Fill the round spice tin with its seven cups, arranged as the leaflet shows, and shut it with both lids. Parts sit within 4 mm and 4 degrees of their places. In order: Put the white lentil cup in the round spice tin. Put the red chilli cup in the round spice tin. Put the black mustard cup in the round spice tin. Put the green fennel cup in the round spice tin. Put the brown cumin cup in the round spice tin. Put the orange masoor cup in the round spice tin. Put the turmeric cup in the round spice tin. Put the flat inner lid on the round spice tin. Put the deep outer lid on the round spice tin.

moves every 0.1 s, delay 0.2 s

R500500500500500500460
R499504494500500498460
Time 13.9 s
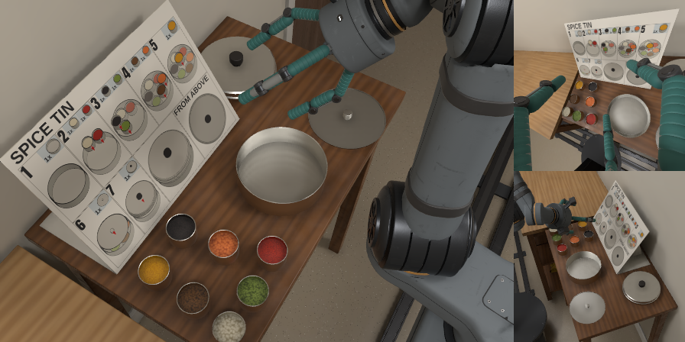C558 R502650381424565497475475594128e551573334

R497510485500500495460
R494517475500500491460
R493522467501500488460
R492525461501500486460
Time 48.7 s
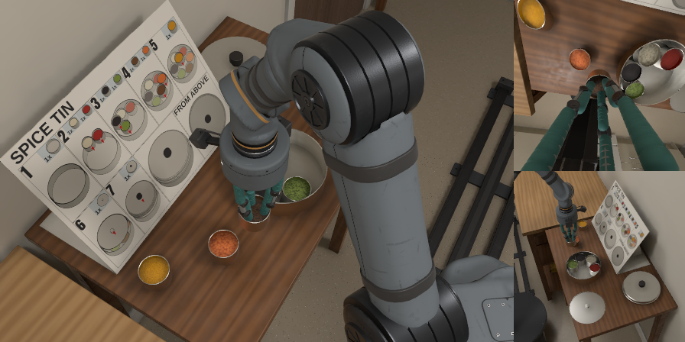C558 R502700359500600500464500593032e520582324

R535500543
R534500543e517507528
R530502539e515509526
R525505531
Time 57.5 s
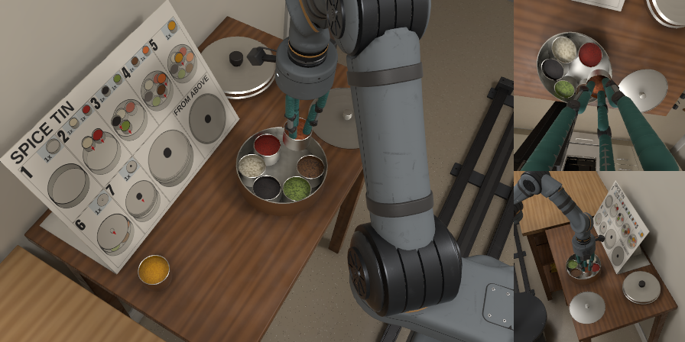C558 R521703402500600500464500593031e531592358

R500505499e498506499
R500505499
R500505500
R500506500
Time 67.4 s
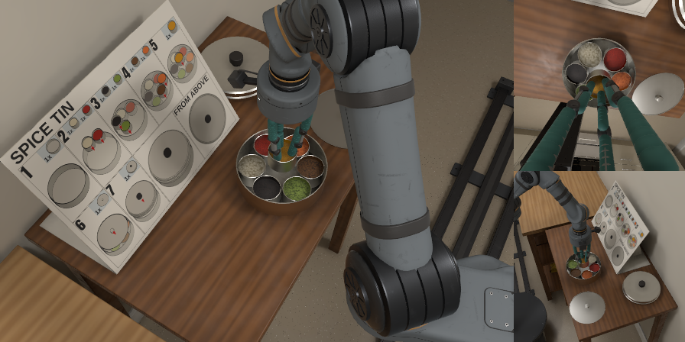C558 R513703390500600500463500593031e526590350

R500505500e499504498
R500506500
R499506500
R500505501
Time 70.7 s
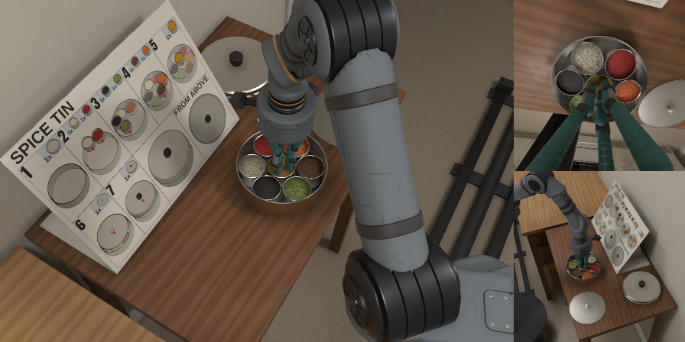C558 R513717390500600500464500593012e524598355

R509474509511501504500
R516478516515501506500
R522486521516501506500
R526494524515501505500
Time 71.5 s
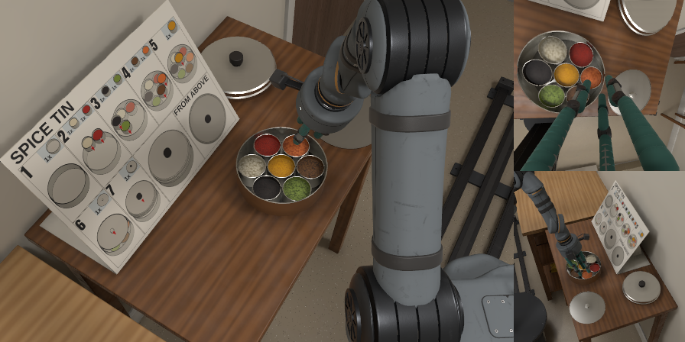C558 R526705403487593535468462587035e537589341

R522499520513501504500e525525482
R517500516511501503500e521521486
R513500513509500503500e519518489
R511499512508500503500e514512497
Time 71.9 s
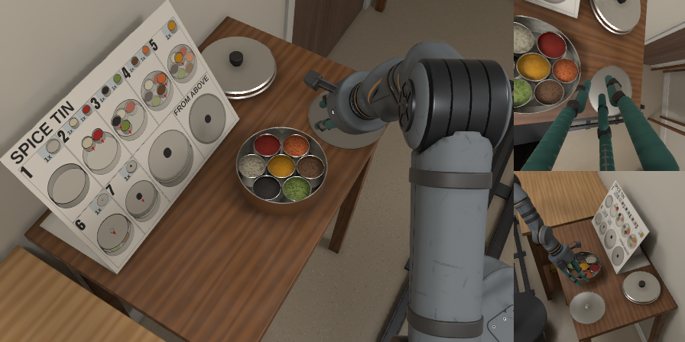C558 R536704411482584551471446579035e548601332

R513501514509501504500e511507506
R515505517510501504500e511507512
R517505518512500503500e514513513
R518509516513500504500e517519514
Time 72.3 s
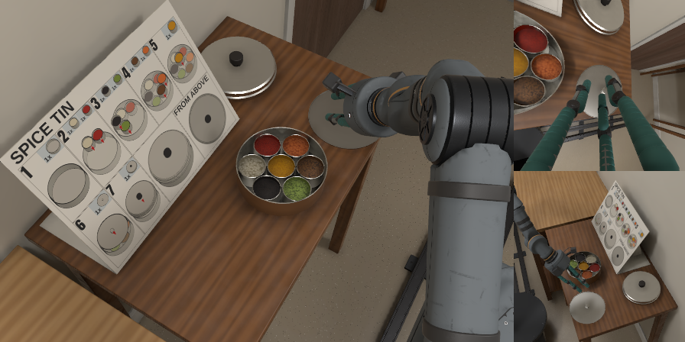C558 R543705417478575562476434571035e555606331

R518516514514501505500e518527518
R513519511511501503500e513526517
R506517506506500501500e508521511
R501510501e503510505
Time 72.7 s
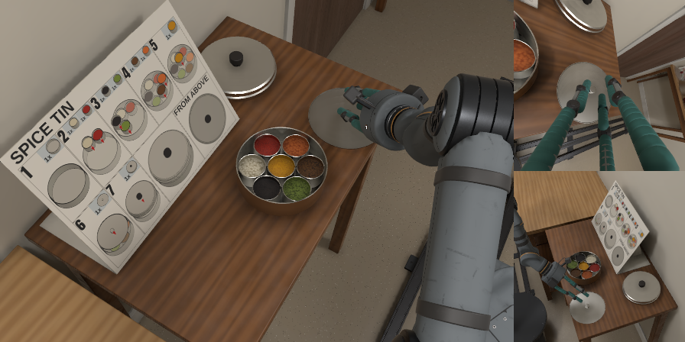C558 R550710424474561575481421558035e561614338

hold
R500501500
hold
hold
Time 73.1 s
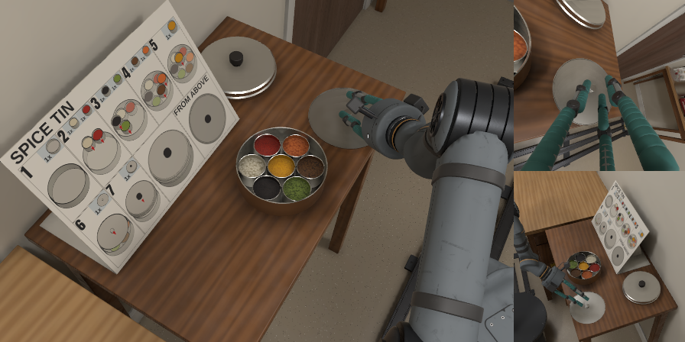C558 R551714425474558577481419555035e563620341

hold
R499505504
R498511509e498507513
R497515511e498510519
R498515510e499511517
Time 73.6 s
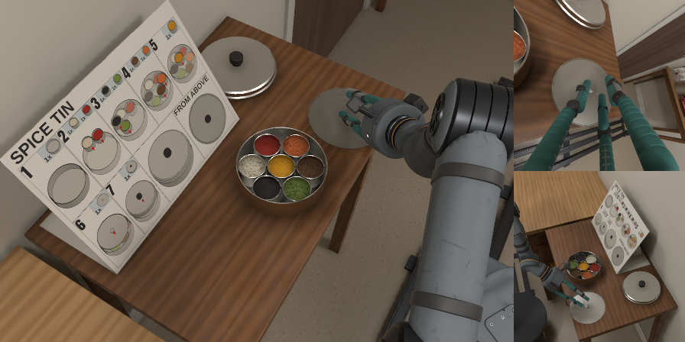C558 R551715425474558577481419555035e563620342

R499513505e500509513
R500508500e501506507
R500504499e501502504
Re500501500
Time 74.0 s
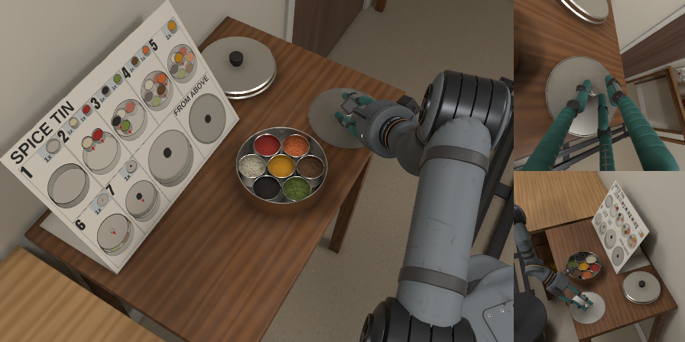C558 R550721429474558577481419555035e563625349

hold
R500500500500500500485
hold
hold
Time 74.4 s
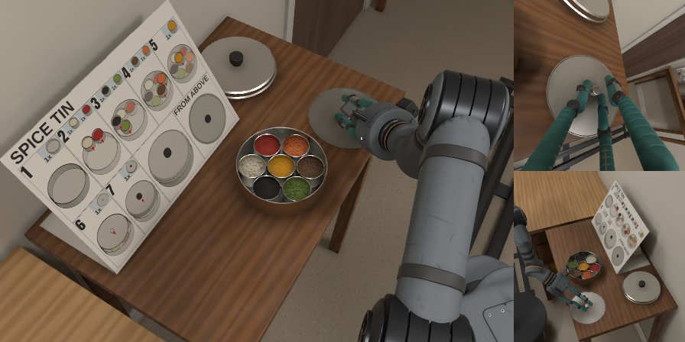C558 R550722429474558577481419555035e563626350

R500500500
hold
hold
R500498500
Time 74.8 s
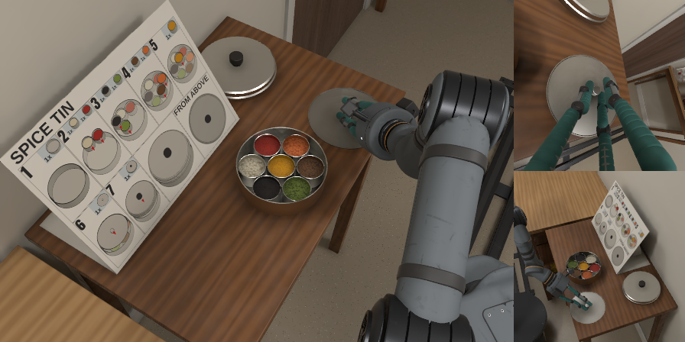C558 R550722429474558577481419555024e563626350

R500491500500500500506e500491502
R500482500e499479502
R498472498e498470502
R493466494
R484469484500499500500
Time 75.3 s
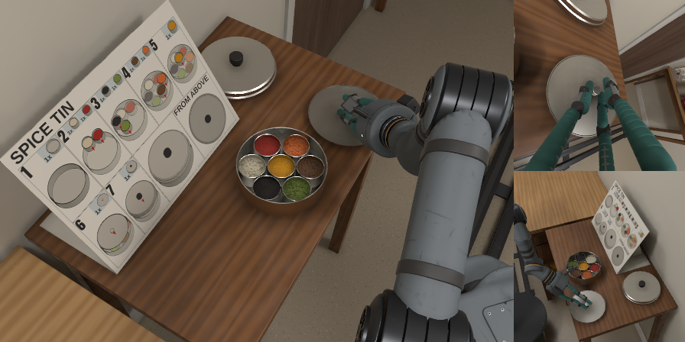C558 R550718429474558577481419555024e563621350

R473478473e483474484
R467488468500499500500e480481486
R465497467e479489487
R464500466500498500500e479493491
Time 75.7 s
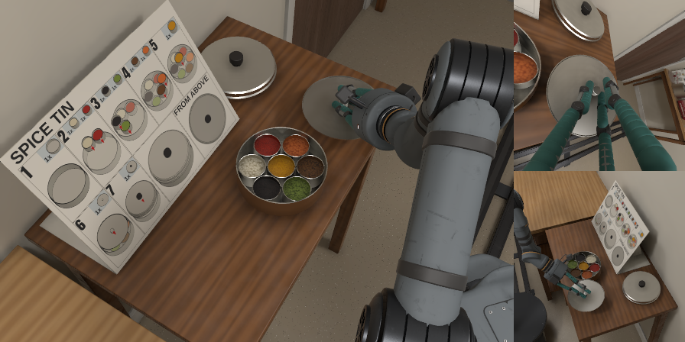C558 R543705422474558577481419555024e558608345

R465500464
R465501465
R466501466500499500500
R470501470
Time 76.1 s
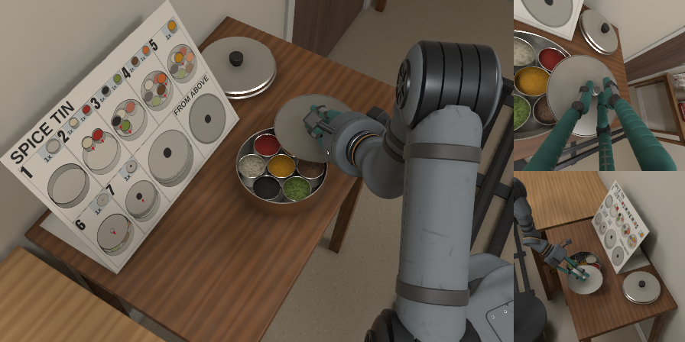C558 R528704407472558576480419555024e548604340

R476502476
R484504484
R490506490
R495504495
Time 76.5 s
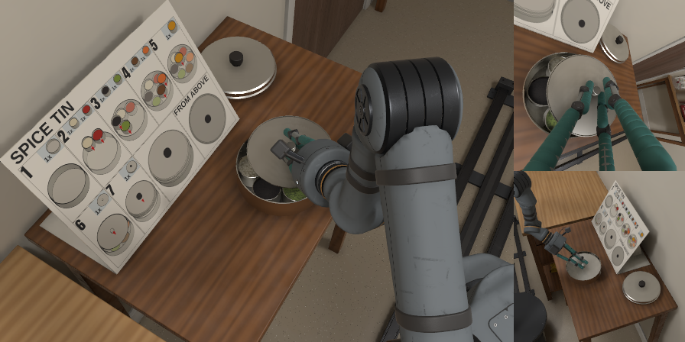C558 R516705394472558576479419554024e537604334

hold
hold
hold
hold
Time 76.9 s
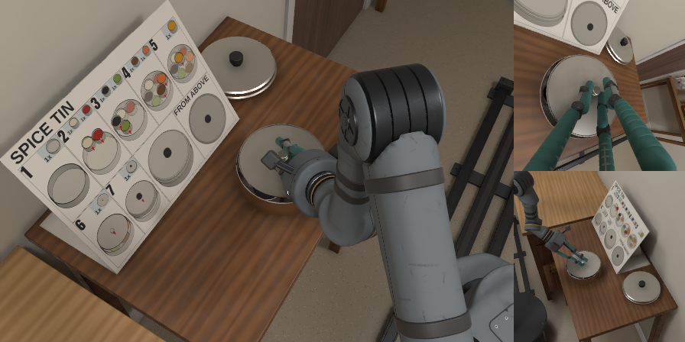C558 R513707391472558576479419555024e534605333

R500500499
R499501498
R499503497
R499505498
R500505499
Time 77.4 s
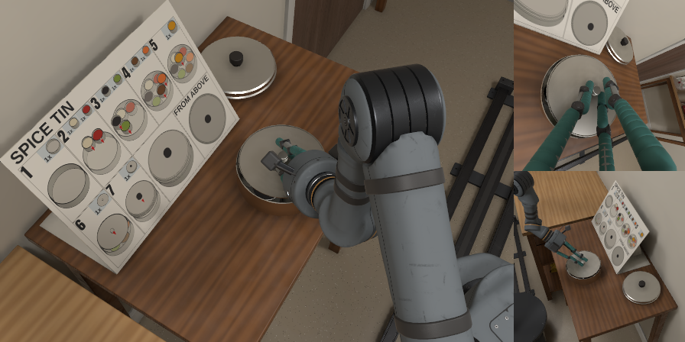C558 R513707390472558576480419555024e534605333

R500505500
R500505500
R499506500
R500505499
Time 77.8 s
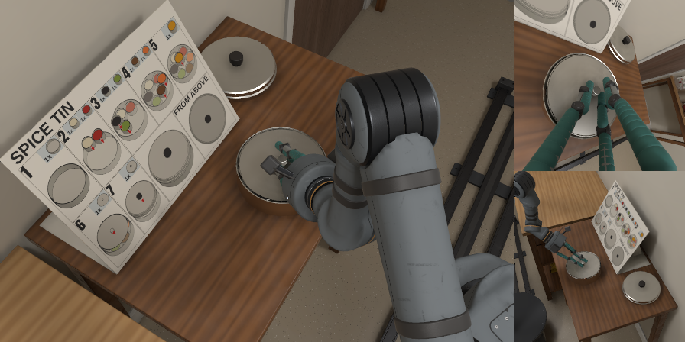C558 R513709390472558576480419555024e534608334

R500503499
hold
R500501500
hold
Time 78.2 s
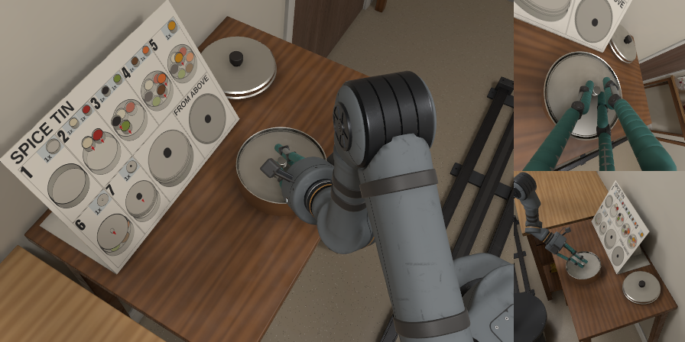C558 R513711390472558576480419554024e533610335

R500501500500500500510
R500501500500500500507
hold
hold
R500499500
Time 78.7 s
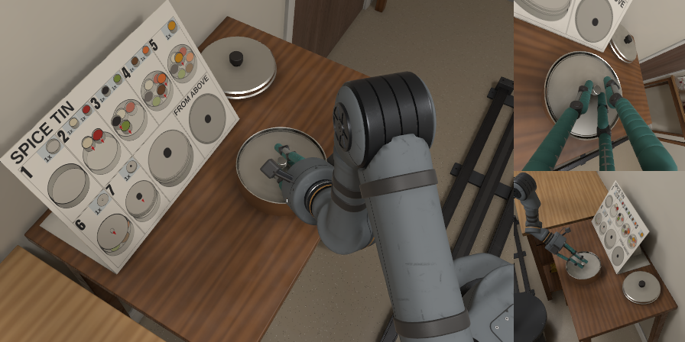C558 R513711390472558576480418554030e533610335

R500491501
R499481505500499500523
R498479518
R496484535501498501500
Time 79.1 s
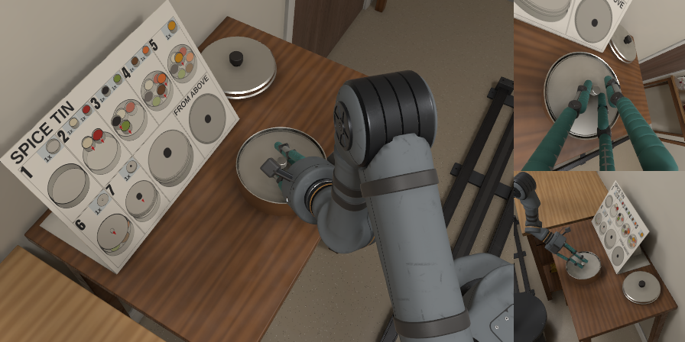C558 R513710390472558576480419554031e534608334

R494492546
R494497550501498501500
R494499550501497501500
R494499550501497501500
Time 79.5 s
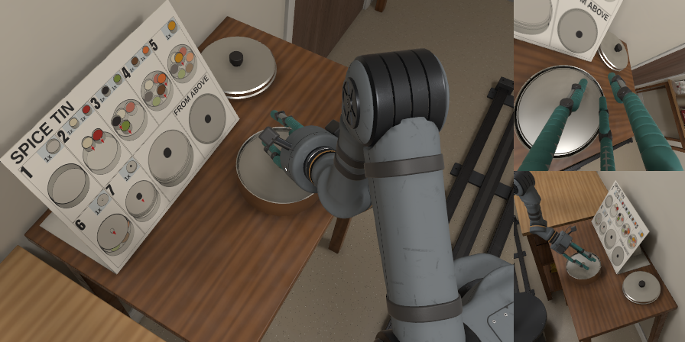C558 R511703403470557576479418553054e535603338

R492499551501498500500
R490500551501498500500
R487500549502497501500e496515524
R484500547502497501500e495517523
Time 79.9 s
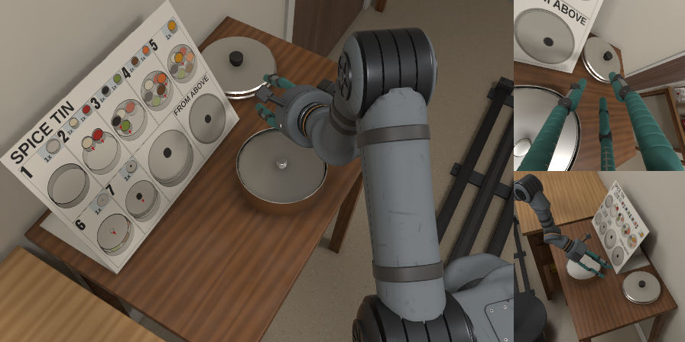C558 R508703425467556576477417552054e535606349

R478499545502498501500
R473500542501498501500
R472503534501498501500
R476505527
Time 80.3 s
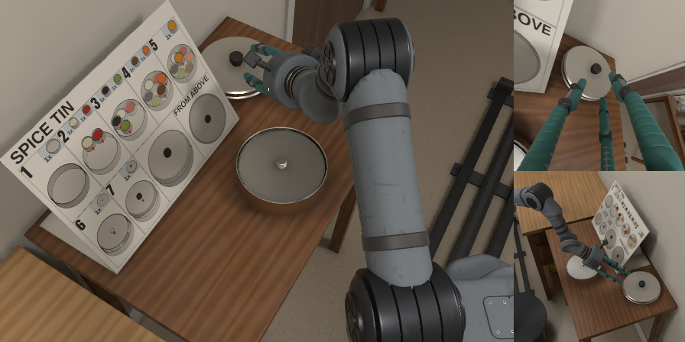C558 R500702446464555576476416549054e532613360

R483508516501499501500
R490510508
R496507503
hold
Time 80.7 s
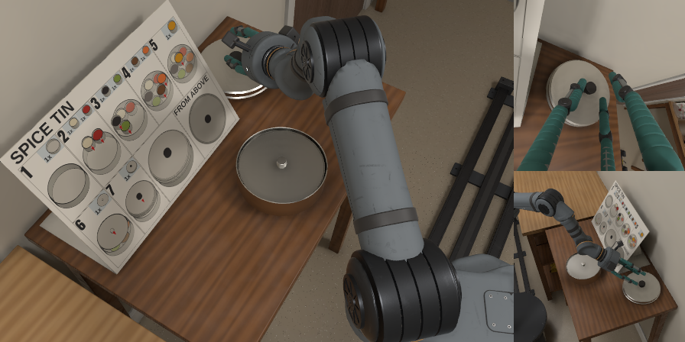C558 R490705458462554575476416548054e527620367

hold
hold
hold
R498505505
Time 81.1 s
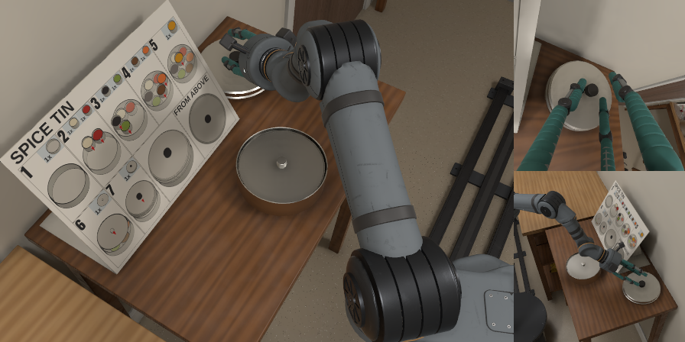C558 R489706459461553575476415548054e526622368

R497510511
R498514512
R498515510
R499512505
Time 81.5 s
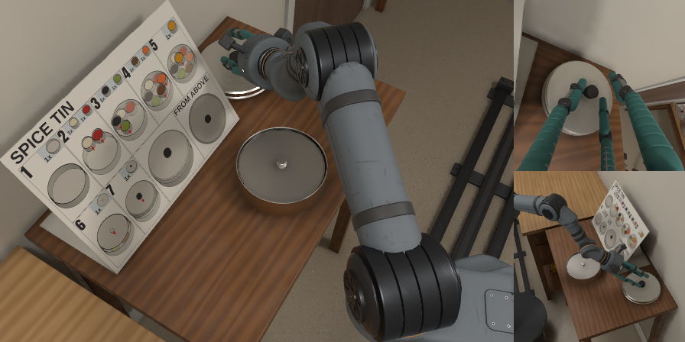C558 R489709462461553575476415548054e526624370

R500508501
hold
R500501500500500499500
hold
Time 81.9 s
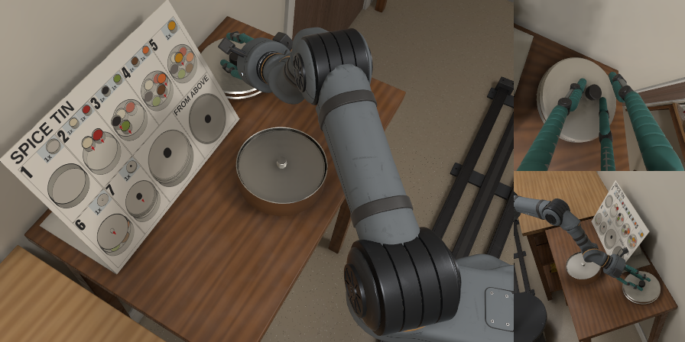C558 R488714464461553575476415548054e526630372

R499500500500500500480
R500500500
hold
hold
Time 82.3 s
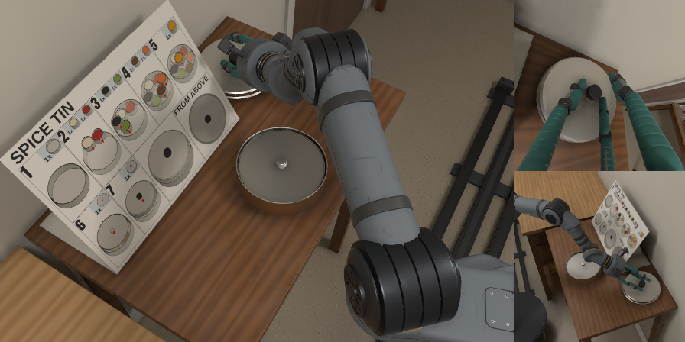C558 R488714464461554575476416548051e525630372

hold
hold
R500498500
R500490500
R501478500501500500506
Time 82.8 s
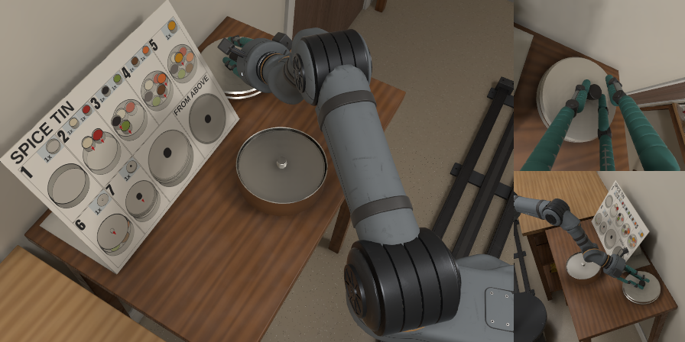C558 R488714464461554575476416548037e525630372

R503464498
R509458493
R522465484
R536476476
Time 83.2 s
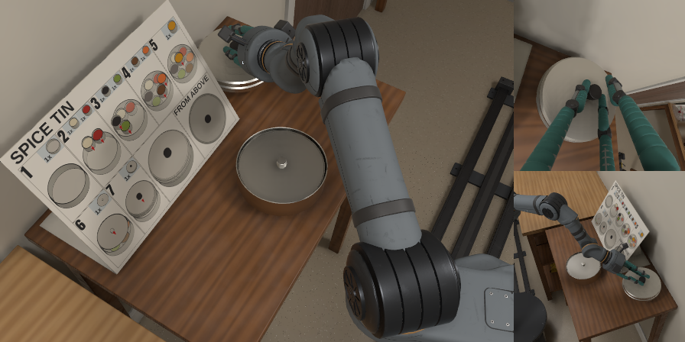C558 R489703464462553576476415547037e526623370

R543488471
R545496468
R542500465
R538501461
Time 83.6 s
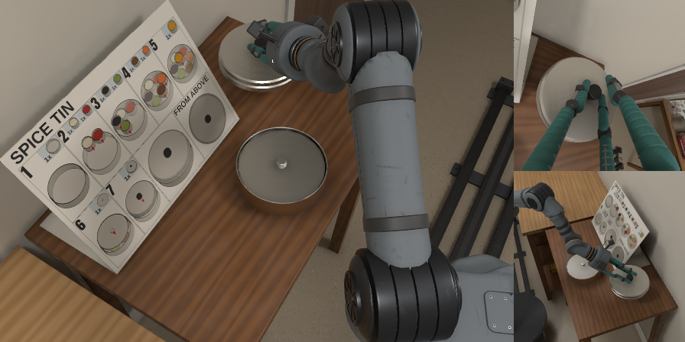C558 R505694453462553576476415547037e534609363

R528501454
R517500449
R504500446
R493501446
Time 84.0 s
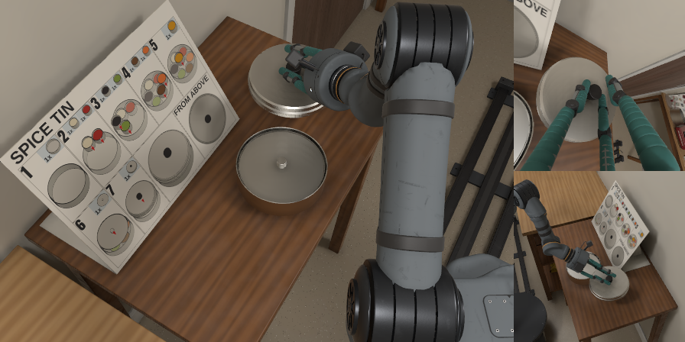C558 R519694434461553576476415547037e545603355

R486501447
R483501448
R483502453
R486503461
